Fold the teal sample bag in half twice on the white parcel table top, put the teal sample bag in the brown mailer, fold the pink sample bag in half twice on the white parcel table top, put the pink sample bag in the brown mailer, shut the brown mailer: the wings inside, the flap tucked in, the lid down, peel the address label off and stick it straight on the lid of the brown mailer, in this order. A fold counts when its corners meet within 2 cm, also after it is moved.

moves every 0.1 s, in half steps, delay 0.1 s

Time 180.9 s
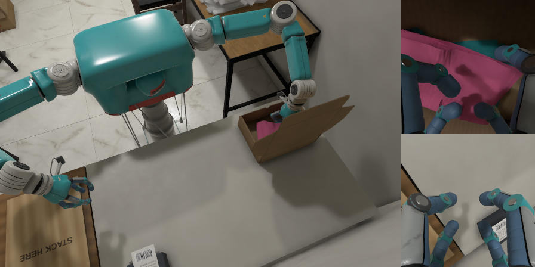C561 R400695302545589502566468432040t500473623i527500624m500527623r473500623e318648345 L584729385490598484533518592054t500548622i520500591m500481591r481500591e574652460

L500504502
L500500502
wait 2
L502500502
L504500502
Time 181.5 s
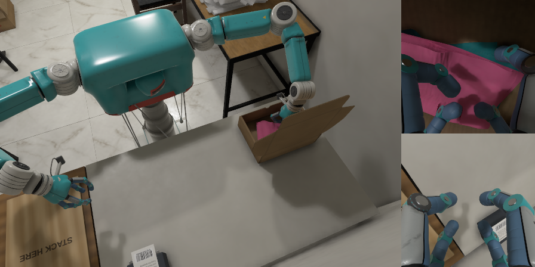C561 R400695302545589502566468432040t500473623i527500624m500527623r473500623e318648345 L585730385490598485533518593053t500547622i520500591m500481591r481500591e574652459

L508500503500500498500
L512500503
L514500503500500496500
L514500505
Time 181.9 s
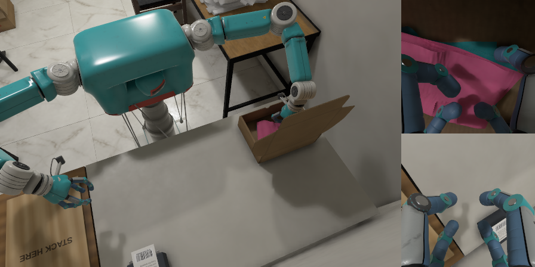C561 R400695302545589502566468432040t500473623i527500624m500527623r473500623e318648345 L587730386491598485533517593053t500547622i520500591m500481591r481500591e574653459

L512500503500502496500
L512500503502502496500
L508492503500502496500
L504482502500502498500
